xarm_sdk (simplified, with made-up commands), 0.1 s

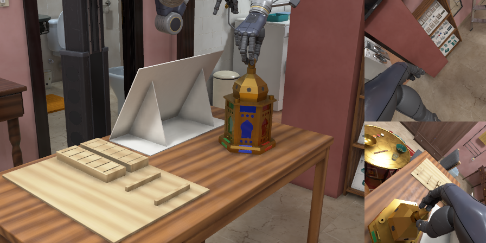R 590 -67 281, 0 0 -100, -12 -99 0, 22, tips 15 28 125, 24 65 126, 6 65 125, -10 43 56, -22 42 51. L 244 550 354, 0 0 -100, -50 -86 0, 96, tips 15 12 123, 21 -106 124, 4 -106 125, -13 -107 122, -28 -104 102. Base. Camera 1036 -1378 553, -44 84 -33, 88 47 1
right.set_servo_cartesian([590.3, -67.4, 281.0, 179.8, -0.1, -6.9])
right.set_gripper_position(196)
right.move_thumb(14.9, 28.1, 124.9)
right.move_index(24.1, 65.2, 126.0)
right.move_middle(6.0, 65.3, 125.5)
right.move_ring(-9.8, 42.9, 55.7)
right.move_little(-22.0, 41.8, 50.7)
left.set_servo_cartesian([243.7, 549.7, 354.2, 179.8, 0.1, -30.2])
left.set_gripper_position(850)
left.move_thumb(15.1, 12.0, 123.1)
left.move_index(21.1, -105.7, 124.2)
left.move_middle(4.0, -106.2, 125.3)
left.move_ring(-12.5, -106.9, 121.5)
left.move_little(-28.1, -104.4, 102.2)
base.move(0.0, 0.0, 0.0)

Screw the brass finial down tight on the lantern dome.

right.set_servo_cartesian([590.4, -68.0, 281.4, 179.7, 0.0, 7.1])
right.set_gripper_position(242)
right.move_thumb(14.9, 25.1, 124.9)
right.move_index(24.0, 67.3, 125.9)
right.move_middle(6.0, 67.6, 125.4)
right.move_ring(-9.9, 42.3, 56.0)
right.move_little(-21.3, 41.0, 51.4)
left.set_servo_cartesian([243.6, 549.3, 354.4, 179.9, 0.1, -30.2])
